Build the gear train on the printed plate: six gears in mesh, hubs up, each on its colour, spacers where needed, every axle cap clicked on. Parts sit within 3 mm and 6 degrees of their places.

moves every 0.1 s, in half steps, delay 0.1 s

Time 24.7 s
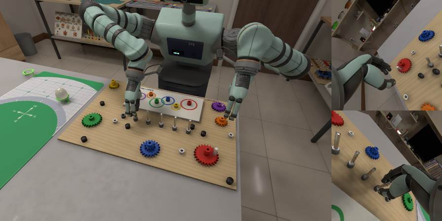C542 R474605365501600500470500405015t513526604i520553605m505553605e429544440 L547583342500600500529500596022t513478604i520443605m505444605e617569392

Rt499503500i500495500m500496500
Rt499504500i500495500m500495500
Ri500495500m500495500
Rt500504500i500495500m500495500
Ri500495500m500495500
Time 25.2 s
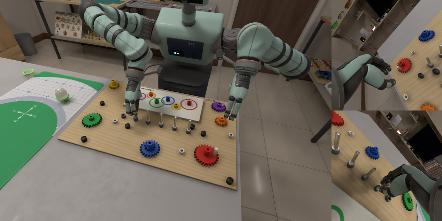C542 R474605365501600500470500405004t512530604i520546605m505547605e429544440 L547583342500600500529500596022t513478604i520443605m505444605e617569392

Rt500502499i500499499m500500499
Ri500500499
Ri499500499m500501499
Ri500502500
hold
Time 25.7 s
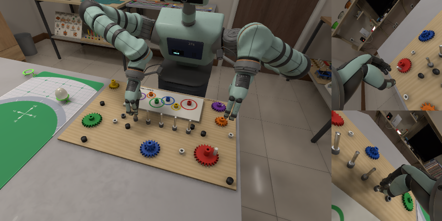C542 R474605365501600500470500405001t512530604i520542606m505546605e429544440 L547583342500600500529500596022t513478604i520443605m505444605e617569392

hold
R499476502
R502456506501500502500
R510448526
R517452551
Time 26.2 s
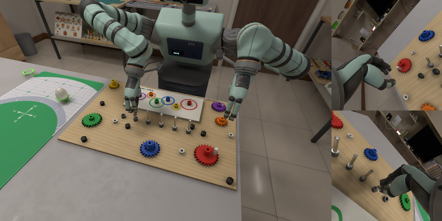C542 R475601365500600500470500405002t512530604i519543606m505546605e429541441 L547583342500600500529500596022t513478604i520443605m505444605e617569392

R523462572
R530476587
R534488594
R533496592
R529506583
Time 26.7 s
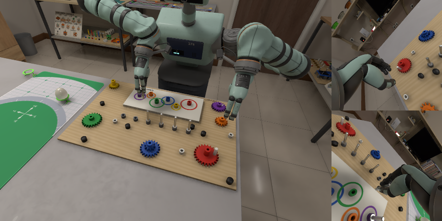C542 R482593384500600499470499405002t512530604i519543606m505546605e427534448 L547583342500600500529500596022t513478604i520443605m505444605e617569392

R522514569
R514516542
R507514517t502502500i500502500m500499500
R502508506
R499500504502500499500
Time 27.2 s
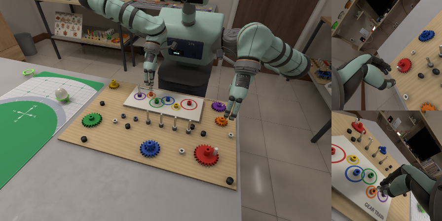C542 R487596399500600499470499405002t512530604i519543606m505546605e427532449 L547583342500600500529500596022t513478604i520443605m505444605e617569392

hold
hold
R501498502
hold
hold
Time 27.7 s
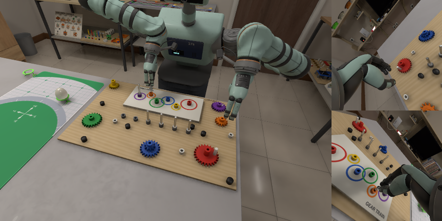C542 R487597399500600500470500405001t513530605i519542606m505546605e427532449 L547583342500600500529500596022t513478604i520443605m505444605e617569392

Rt499502499
hold
hold
R499498502
R499500502
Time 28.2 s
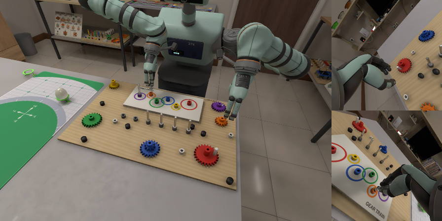C542 R487597399500600500470500405001t513530604i519542605m505546605e427532449 L547583342500600500529500596022t513478604i520443605m505444605e617569392

R499504502
R499508502
R499510502
R501508502
R501508502
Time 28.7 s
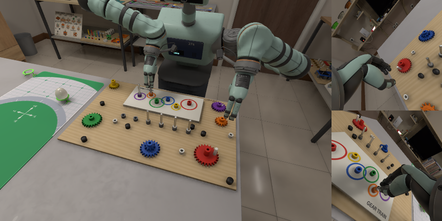C542 R487599399500600500470500405001t513530604i519542605m505546605e427533448 L547583342500600500529500596022t513478604i520443605m505444605e617569392

R501508502
R501506502
R501504502
hold
R499498502
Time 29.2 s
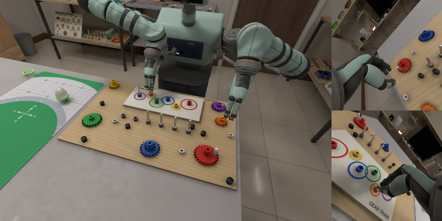C542 R487602399500600500470500405001t513530604i519542605m505546605e428534447 L547583342500600500529500596022t513478604i520443605m505444605e617569392

hold
hold
hold
Rt500501500i501502501
Rt500499500i500501500m500499500
Rm500501500
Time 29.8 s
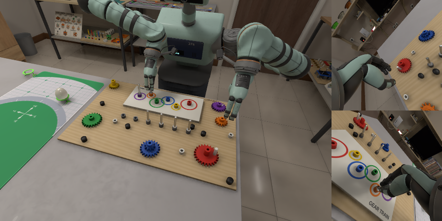C542 R487602399500600500470500405002t513530604i519543606m505546605e427534447 L547583342500600500529500596022t513478604i520443605m505444605e617569392

Rt500498500i500501500m500502500
Rt500498500i500502501m500503500
Rt500497500i500503501m500504500
Rt500492500i499511500m500508500
Ri499509499m500508500
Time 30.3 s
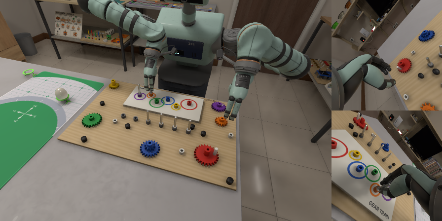C542 R487602399500600500470500405008t513527604i519546607m505550605e427534447 L547583342500600500529500596022t513478604i520443605m505444605e617569392

Rt500496500i500507499
Ri501506499
hold
hold
R501486502
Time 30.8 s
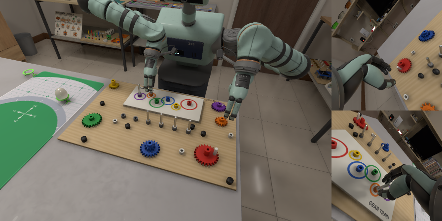C542 R487602399500600500470500405022t513522604i519556605m505557605e427534447 L547583342500600500529500596022t513478604i520443605m505444605e617569392

R501466502498500501500
R499454498
R500456492
R500466471
R499478440
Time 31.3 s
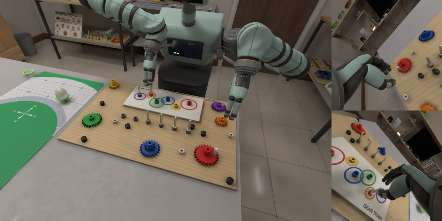C542 R487593397500600500470499405022t513522604i520556605m505557605e428531450 L547583343500600500529500596022t513478604i520443605m505444605e617569392

R499490419
R498496409
R498502407
R498510409
R499516419
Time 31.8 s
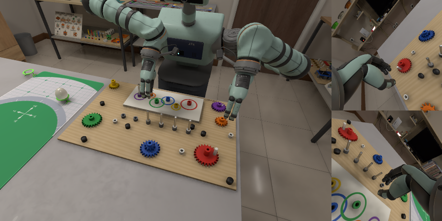C542 R487592373500600501470501405022t513522604i520556605m505557605e434534442 L547583342500600500529500596022t513478604i520443605m505444605e617569392

R499520438
R499528463
R498542486
R499542498
R499532502
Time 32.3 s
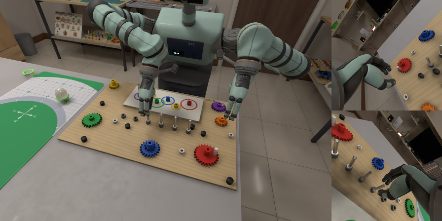C542 R486601361500600500470500405022t513522604i520556605m505557605e439541434 L547583342500600500529500596022t513478604i520443605m505444605e617569392

R499518504
hold
hold
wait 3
Rt500505500i500495500m500495500
hold
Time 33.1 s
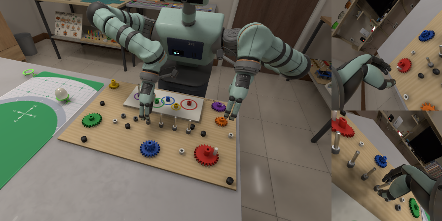C542 R486605361500600500470500405022t513522604i520556605m505557605e438544433 L547583342500600500529500596022t513478604i520443605m505444605e617569392

Rt500505500i500495500m500495500
Rt500504500i500495500m500494500
Rt500504500i500495500m500495500
Rt500504500i500495500m500494500
Rt500504500i500494500m500494500
